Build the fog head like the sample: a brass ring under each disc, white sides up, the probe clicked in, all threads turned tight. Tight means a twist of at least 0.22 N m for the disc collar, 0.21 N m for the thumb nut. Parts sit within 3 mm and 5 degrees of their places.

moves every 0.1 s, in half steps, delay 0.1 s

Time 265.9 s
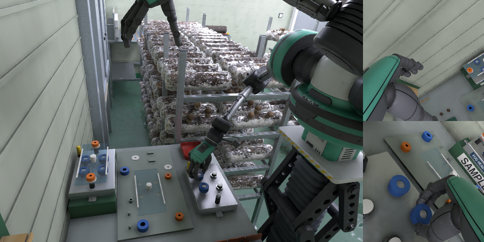C529 R529667442501600499418500443029t510524624i524566625m507570625r490541556l478541551e593593524 L486529396501600500597499522096t515512623i521394624m504394625r487393622l472396602e567511345

R496498501502512500500
R496498501502512502500t512529491l500501500
R500500500500498500500t512528491
hold
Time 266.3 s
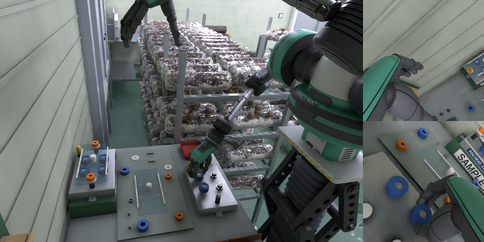C529 R529667442501600499416500445029t511524624i524566625m506570625r490543556l478542551e594594524 L486529396501600500597499522096t515512623i521394624m504394625r487393622l472396602e567511345

hold
Rt512528491
hold
Rt510525493i498491497m499488496
Rt504510498i499496499m500495499
Rt500499500i500501500m501500500
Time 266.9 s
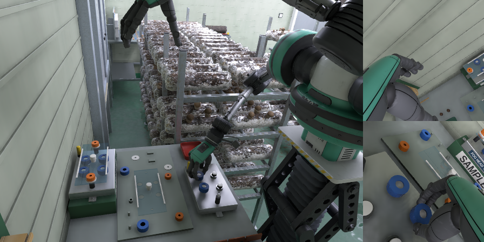C529 R528667442501600499418501443030t512524624i524567625m506570625r490543556l478542551e593593524 L485529396501600500597499522096t515512623i521394624m504394625r487393622l472396602e567511345

Rt500499500i500501500m500501500
Rt501499500i500502500m500502500
R500500500500502500500t501499500i500502500m500502500
Rt501496500i500505500m500504500
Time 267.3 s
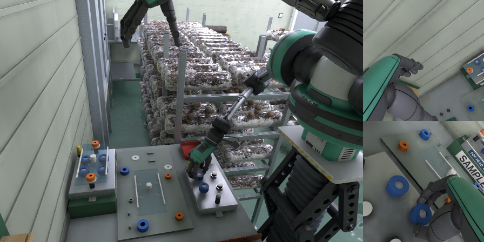C529 R528667442501600499417501444035t511521624i524569625m506572625r489543556l478542551e593593524 L485529396501600500597499522096t515512623i521394624m504394625r487393622l472396602e567511345

Rt503491500i500509500m500507500r500499502l500500503
Rt503493500i500507500m500505500r500498506l501498505
Rt502497500m500502500r500499504l501498506
Rt501501500r501497504l501499503
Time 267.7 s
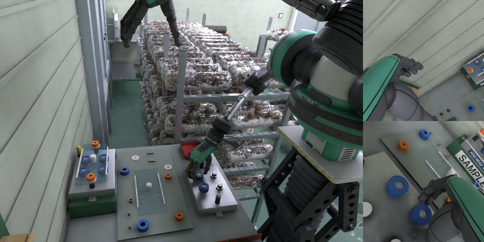C529 R528667442501600499417501444049t514514624i524577625m506578625r490541561l478540556e593593524 L485529396501600500597499522096t515512623i521394624m504394625r487393622l472396602e567511345

Rr501498504l500500502
R500498500l500500502
R500486500500498500500r500500502
R500470498500496500500r499501502l501499502
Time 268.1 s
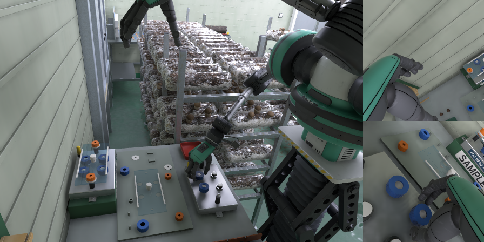C529 R528665442501600499417500444047t515515624i524577625m506578625r491539564l478540558e593593524 L485529396501600500597499522096t515512623i521394624m504394625r487393622l472396602e567511345

R488462486500492500500
R472464468500490500500
R452474446500488500500
R437486428500486500500
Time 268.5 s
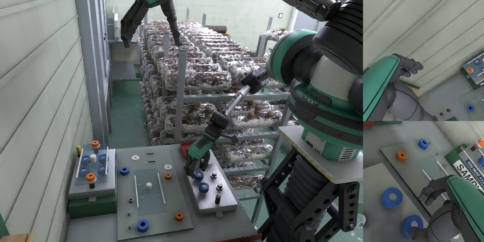C529 R523659436501600499421501439047t515516624i524577625m506578625r490540566l479539560e587595521 L486529396501600500597499522096t515512623i521394624m504394625r487393622l472396602e567511345

R428496416500484502500
R426502414500484502500
R426506416500484502500
R426510416500484502500
